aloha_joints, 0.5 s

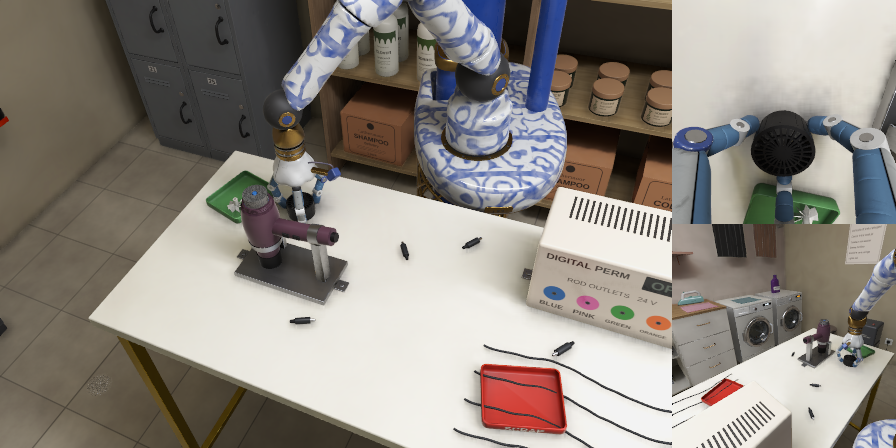R joints 51 28 -13 109 9 44 -21, 263 -386 19, 0 1 -100, 65 -76 -1, 58, tips 0 -37 146, 31 18 146, -33 20 146. Torso joints 490. Base. Camera 1210 -165 935, -69 -11 -71, -7 99 -9
[0.898, 0.496, -0.235, 1.900, 0.162, 0.771, -0.358, 0.41, 0.000, -0.037, 0.146, 0.031, 0.018, 0.146, -0.033, 0.020, 0.146, 0.490, 0.000, 0.000, 0.000]

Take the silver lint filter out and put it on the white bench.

[0.897, 0.494, -0.236, 1.899, 0.162, 0.773, -0.358, 0.49, 0.000, -0.043, 0.146, 0.037, 0.021, 0.146, -0.038, 0.022, 0.146, 0.490, 0.000, 0.000, 0.000]
